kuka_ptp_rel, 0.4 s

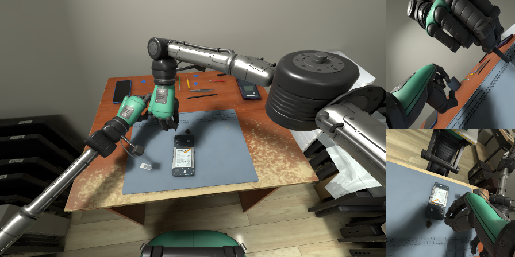R joints 92 -5 -95 48 112 -97 -109, 481 61 845, 13 -15 -98, -95 26 -17, 0, tips 16 37 124, 21 50 122, 4 48 119, -9 33 67, -19 34 62. L joints 10 39 -23 106 -14 -4 41, 578 161 825, 73 -24 -63, -54 37 -76, 10, tips 17 -29 107, 18 -65 108, 7 -44 74, -10 -41 65, -21 -40 59. Torso joints 217. Base. Head 0 44. Camera 148 0 1258, 60 0 -80, 0 -100 0

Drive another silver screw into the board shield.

R: PTP_REL {A1 -0.15, A2 0.36, A3 0.25, A4 0.26, A5 0.06, A6 0.51, A7 1.33}
L: GRIP(10.2)
